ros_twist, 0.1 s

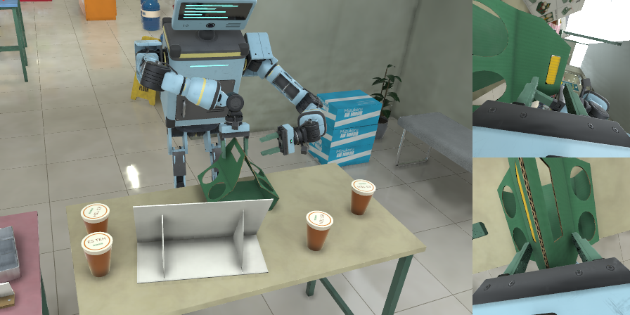R 503 22 169, 26 0 -97, -1 -100 -1, 79. L 556 121 222, 8 -98 -18, -1 -18 98, 50. Base. Camera 2016 -488 1073, -82 28 -50, 29 96 6

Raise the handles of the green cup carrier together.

right_twist: {linear: {x: 0.002, y: 0.003, z: -0.029}, angular: {x: 0.01, y: -0.03, z: 0.01}}
right_gripper: {position: 0.074}
left_twist: {linear: {x: 0.036, y: 0.010, z: -0.063}, angular: {x: 0.00, y: 0.00, z: 0.00}}
left_gripper: {position: 0.050}
cmd_vel: {linear: {x: 0.000, y: 0.000}, angular: {z: 0.00}}
